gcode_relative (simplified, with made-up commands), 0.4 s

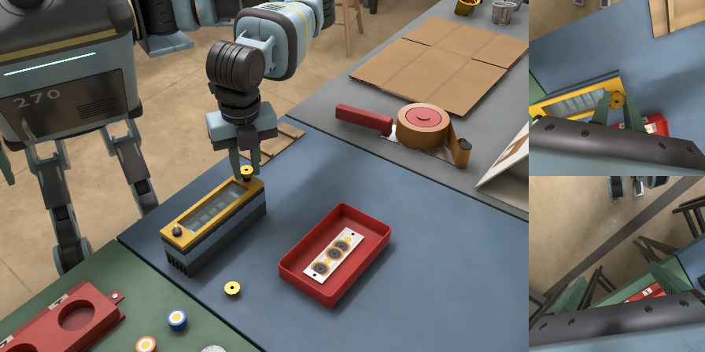R 394 -178 157, 0 0 -100, 0 100 0, 110. L 505 265 107, 0 0 -100, 12 99 0, 23. Base. Camera 1181 37 715, -70 27 -66, 40 91 -5

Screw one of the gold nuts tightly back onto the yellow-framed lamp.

T2 G91 G1 X0.5 Y-0.7 Z-0.1 A-0.1 B-0.1 C-28.8 S34.4
